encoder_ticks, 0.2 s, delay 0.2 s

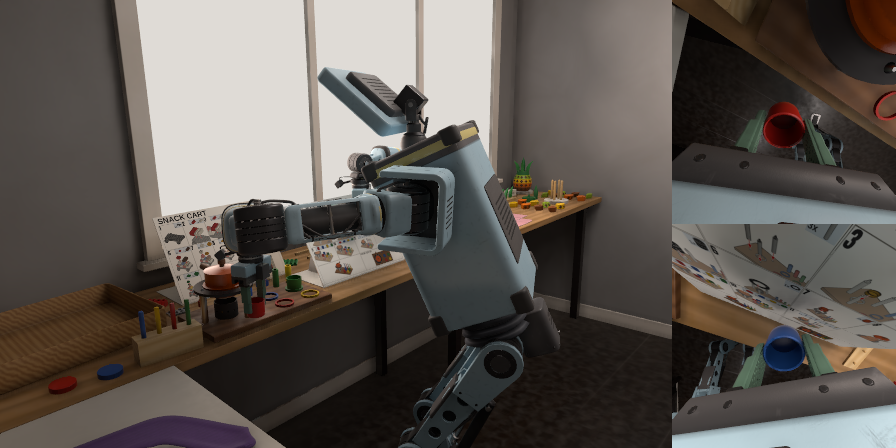R joints 123 76 -94 127 -85 93 -140, 381 -348 190, -1 0 -100, 19 -98 0, 49. L joints 117 55 -104 113 87 -79 53, 457 268 99, 0 0 -100, -8 -100 0, 49. Torso joints 430. Base. Camera -229 1309 584, 39 -90 -22, -92 -39 -4
3452,2911,982,3490,1084,3108,457,49,3378,2672,868,3328,3043,1151,2652,49,430,0,0,2048

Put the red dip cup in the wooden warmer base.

3453,2911,982,3490,1085,3108,457,46,3378,2506,874,3281,3057,1156,2774,46,430,0,0,2048
